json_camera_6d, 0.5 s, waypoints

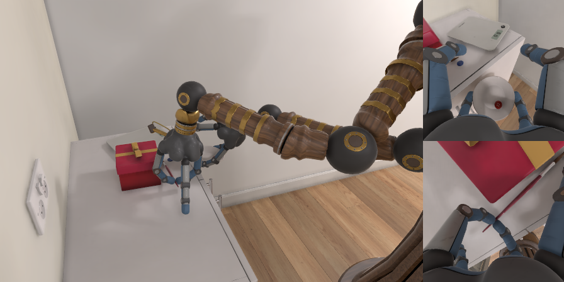R -113 128 991, -22 88 43, 93 4 37, 0, tips 0 -8 162, 153 0 151, 0 11 163, -137 0 165. L -36 -1 1197, -79 27 56, -2 -91 41, 157, tips 0 88 179, 88 0 179, 0 -88 179, -89 0 179. Camera 647, -1 -86 -51
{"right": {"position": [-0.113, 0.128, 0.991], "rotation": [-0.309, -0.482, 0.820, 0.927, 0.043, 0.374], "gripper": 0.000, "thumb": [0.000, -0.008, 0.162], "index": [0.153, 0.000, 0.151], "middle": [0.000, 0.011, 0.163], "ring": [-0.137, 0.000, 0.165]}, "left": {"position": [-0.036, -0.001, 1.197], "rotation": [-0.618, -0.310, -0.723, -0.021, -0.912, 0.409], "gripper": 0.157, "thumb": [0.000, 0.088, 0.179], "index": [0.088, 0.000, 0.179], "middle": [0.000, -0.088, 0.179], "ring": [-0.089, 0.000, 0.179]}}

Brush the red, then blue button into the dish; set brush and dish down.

{"right": {"position": [-0.088, 0.122, 1.002], "rotation": [-0.339, -0.481, 0.809, 0.931, -0.045, 0.363], "gripper": 0.000, "thumb": [0.000, -0.007, 0.161], "index": [0.153, 0.000, 0.151], "middle": [0.000, 0.009, 0.161], "ring": [-0.140, 0.000, 0.163]}, "left": {"position": [-0.039, 0.001, 1.198], "rotation": [-0.590, -0.342, -0.731, 0.003, -0.907, 0.422], "gripper": 0.142, "thumb": [0.000, 0.088, 0.179], "index": [0.088, 0.000, 0.179], "middle": [-0.010, -0.073, 0.179], "ring": [-0.072, -0.010, 0.180]}}
